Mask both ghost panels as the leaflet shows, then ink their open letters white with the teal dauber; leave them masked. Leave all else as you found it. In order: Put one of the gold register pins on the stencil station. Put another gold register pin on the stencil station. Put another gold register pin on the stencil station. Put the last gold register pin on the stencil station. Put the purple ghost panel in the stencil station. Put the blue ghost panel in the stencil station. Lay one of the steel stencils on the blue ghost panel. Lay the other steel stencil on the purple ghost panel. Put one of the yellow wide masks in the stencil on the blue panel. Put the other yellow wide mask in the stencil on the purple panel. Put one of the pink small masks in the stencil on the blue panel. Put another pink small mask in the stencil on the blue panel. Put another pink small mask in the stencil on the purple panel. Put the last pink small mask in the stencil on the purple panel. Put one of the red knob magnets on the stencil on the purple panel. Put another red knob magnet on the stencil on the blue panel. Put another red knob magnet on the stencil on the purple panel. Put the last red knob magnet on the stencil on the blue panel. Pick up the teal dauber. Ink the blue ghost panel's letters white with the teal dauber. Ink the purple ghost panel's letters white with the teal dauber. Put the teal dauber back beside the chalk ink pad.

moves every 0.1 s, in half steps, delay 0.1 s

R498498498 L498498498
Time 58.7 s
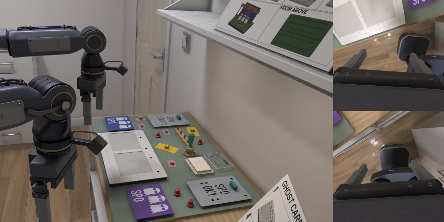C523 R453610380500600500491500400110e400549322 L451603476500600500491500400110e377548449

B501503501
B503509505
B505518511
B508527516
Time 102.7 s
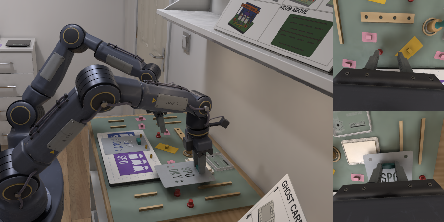C523 R533642473514599504531500405031e461562430 L507641541524597506524500403046e419561553

R378492541 L599502571500508498500
R384494539 L595504567500508498500
R396494535 L584506559502508498500
R422504525 L560514543502506498500
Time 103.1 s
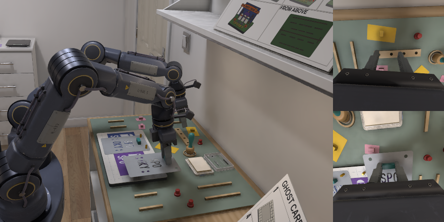C523 R504641483514599504531500405031e445552426 L531642559525597503517499401046e440582555

R452514516 L536522524
R476514508 L518516510
L504506502
hold
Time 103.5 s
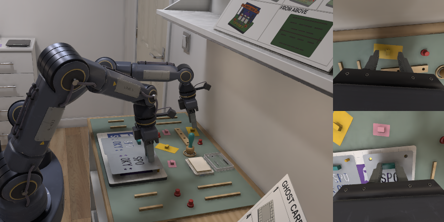C523 R495644486514599504531500405031e444552427 L539646564525597503515500401046e445589554

L498498500
hold
hold
hold
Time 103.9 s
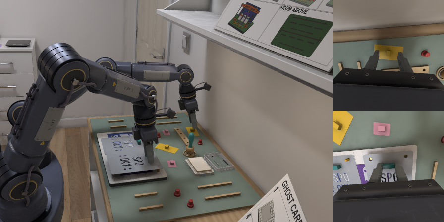C523 R495644486513599504531500405031e444552427 L539646564526597504515500401046e445589554

hold
R500500498
hold
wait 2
R496500500 L496506498500502500477
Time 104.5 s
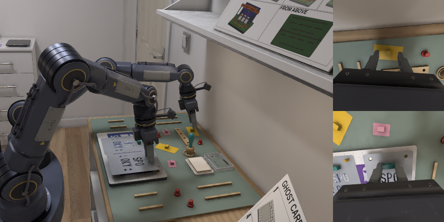C523 R495644486513599504531500405031e444552427 L539646564526597504515500401046e445589554

R496504500 L496514498
R498506500 L498516500
R498506500 L498516500
R498508500 L498514500
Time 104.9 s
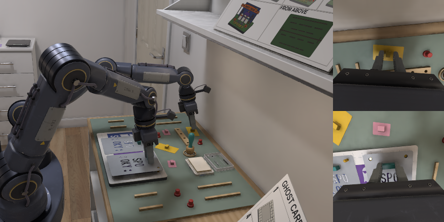C523 R495645486514599504531500405031e445552427 L539649563526597504514500401023e445589555

R498510500 L498510500
R498512498 L498508500
R498510498 L496506500
R498506500 L496504498
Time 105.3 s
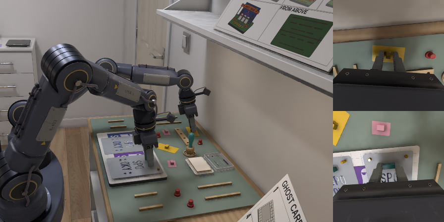C523 R495648486513599504531500405031e445552428 L539651564526597504514500401023e445590555

R498502500
hold
L498498500
R498498500
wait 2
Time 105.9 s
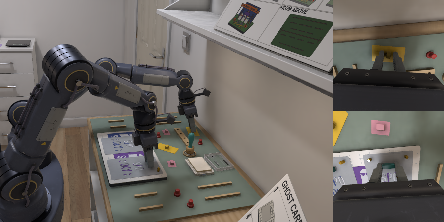C523 R495649486513599504531500405031e446553428 L539652564526597504514500401023e445590555

R498498500500500500515 L498498498500500500485
hold
hold
L498500500
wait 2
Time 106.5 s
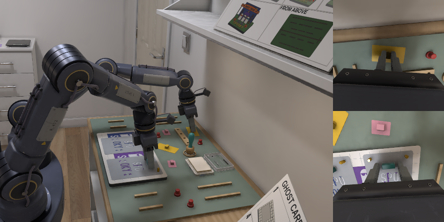C523 R495649486513599504531500405046e446553428 L539652564526597503514500401011e445590555

hold
L498500500500500500496
L498500500500500500504
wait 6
L498478500
L492458498
L468446492500498498500
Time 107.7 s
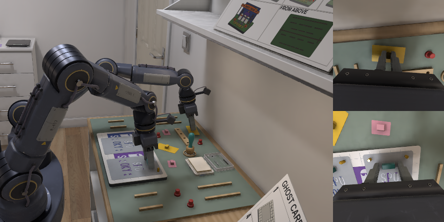C523 R495649486513599504531500405046e446553428 L538648564526597503514500401011e445589554

L438448485500496500500
L412464481500494500500
R498498498 L396484477500494500500
R498482498 L390496473498494502500
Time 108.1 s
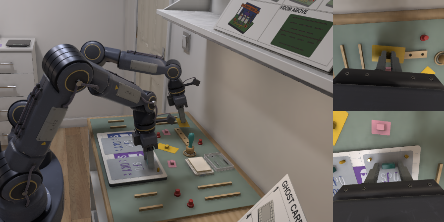C523 R495649486513599504531500405046e446553428 L524641560526596505517500402011e433574557

R502464502500498500500 L390498465498494502500
R528464520498480502500 L394498453500494502500e420448499
R558474540496462504500 L398496441500494502500
R576490559494450506500 L409498429500492502500
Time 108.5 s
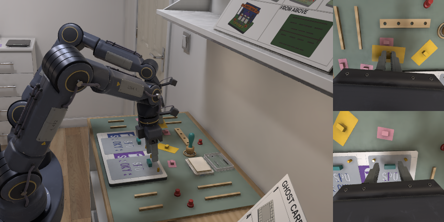C523 R501642490511599504544499410046e450555431 L498640550526596506523500403011e409557557

R575500569494446508500 L417498417500492502500
R549504584494448508500 L425498411500494502500
R517506598494448506500 L431498407498494500500
R495506598496452504500 L439504415498494500500
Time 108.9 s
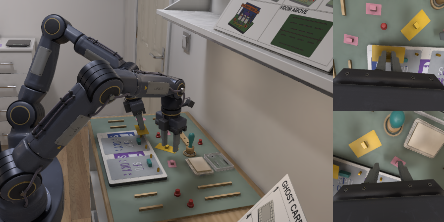C523 R513642509503600502576499435046e464567447 L481640531526596507528500404011e399551552

R485508586496458504500 L449514428500496502500
R488514558498468502500 L468524454
R492520534498478500500 L488530480
R496512512500490500500 L498520496
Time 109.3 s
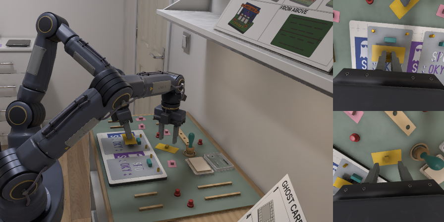C523 R511645522500600500589500455046e466574457 L474644521525597508530500405011e398550549

hold
R498498498
R498500500500500500500
hold
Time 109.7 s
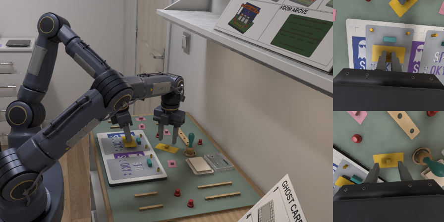C523 R510646523500600500591500458046e467575459 L474646521525597508530500405011e399550549

R498500498500500500477 L500500500
R498510498 L500504500
R498522498 L500510500500498500500
R500526498 L500510500
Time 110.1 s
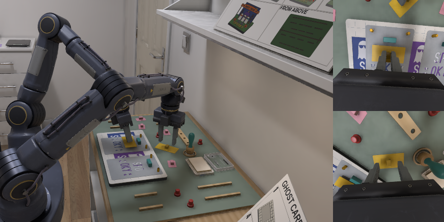C523 R510648523500600500591500458038e467575459 L474647521525597508530500405011e400550549

R500520498 L500506498
R498512498 L498502498
R498506498 L498500498
R498502498
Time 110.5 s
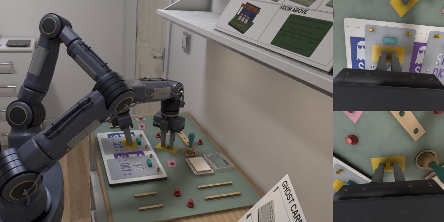C523 R510652523500600500591500458023e468577459 L474648521524597508531500405011e401550548

hold
R498500500
hold
R498498498500500500485 L498500498500500498512
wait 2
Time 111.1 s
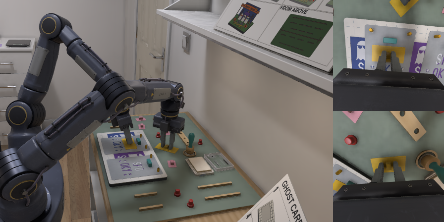C523 R510653523500600500591500458023e468577459 L474648521525597508531500405011e401550548

hold
L500498500
hold
hold
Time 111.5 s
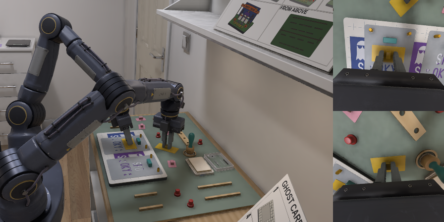C523 R510653523500600500591500458011e468577459 L474648521525596508531500405023e401550548

R498498500500500500496
R498498500500500500504
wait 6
L498478500500500502500
R500494498 L498458510
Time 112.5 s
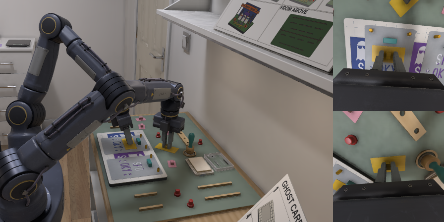C523 R510653523500600500591500458011e468577459 L474648521525597508531500405023e401550548

R498476498 L502464548498500506500
R494456494500502500500 L507482590496498510500
R480448470500520500500 L509494612496498512500
R463452440500540500500 L509500618496498512500
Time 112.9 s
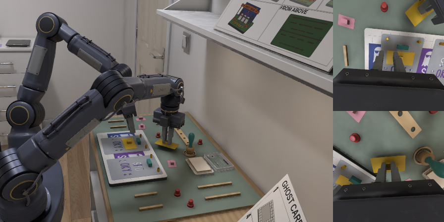C523 R509645520500600500588500452011e466572456 L476642538518598505532499405023e396551554

R447468412500552500500 L509500620496498512500
R439488399500556500500 L509502616498498512500
R435494393500558500500 L509502620498496512500
R435496395498558502500 L509502616498496512500
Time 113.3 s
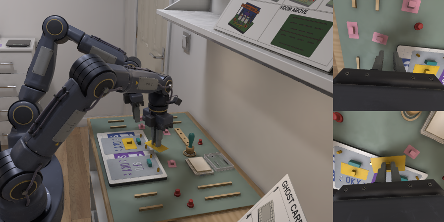C523 R498641503501600501565500424011e457561443 L478642562510599503533499406023e399553559

R443502406498554502500 L507504604498498512500
R451510418500546502500 L507508592498498510500
R470524452500528502500 L503516564498498506500
R490532482 L502522534500498504500
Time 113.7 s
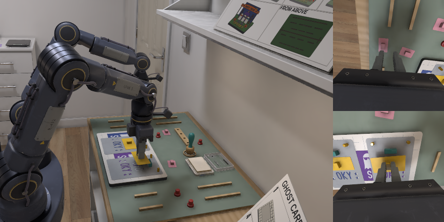C523 R486644483500600501532500405011e443551426 L480644585501600500535500406023e407561566

R498522496498502500500 L502516514
L500504502500500500500
hold
hold
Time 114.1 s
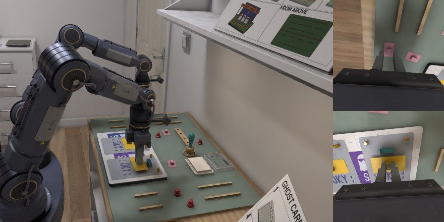C523 R486646483500600500531500405011e444552427 L480647587500600500536500407023e408562567

hold
hold
L498496496
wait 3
R498506500 L500512498
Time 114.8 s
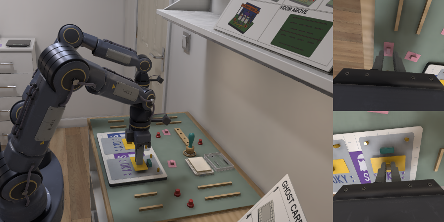C523 R486646483500600500531500405011e444552427 L480646586500600500536500407023e408562567

R498512500500502500500 L500524498
R500510498 L498526500
R498506498 L498520500
R498504498 L498512500
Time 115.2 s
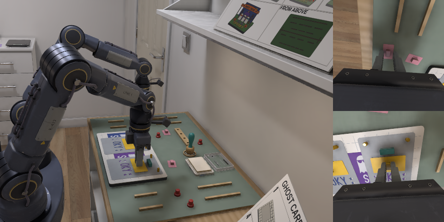C523 R486649483500600500530500405011e445552428 L480651586500600500536500407023e410563568

L498506498
L498502498
hold
hold
